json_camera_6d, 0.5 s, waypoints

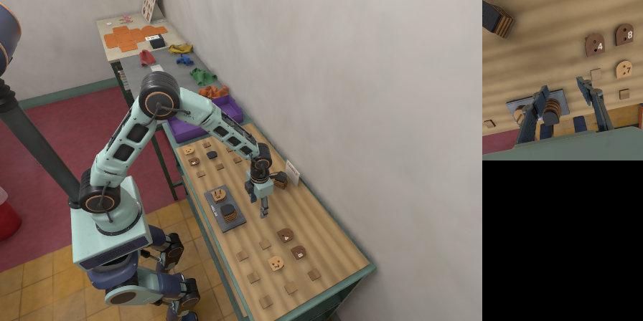R 68 179 1027, 2 68 73, 44 65 -62, 69. Base. Camera 995, -3 -68 -73
{"arm": {"position": [0.068, 0.179, 1.027], "rotation": [0.896, -0.338, 0.287, 0.443, 0.648, -0.620], "gripper": 0.069}, "base": [0.000, 0.000, 0.000]}

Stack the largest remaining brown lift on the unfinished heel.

{"arm": {"position": [0.162, 0.236, 0.994], "rotation": [0.897, -0.341, 0.282, 0.442, 0.645, -0.624], "gripper": 0.069}, "base": [0.000, 0.000, 0.000]}
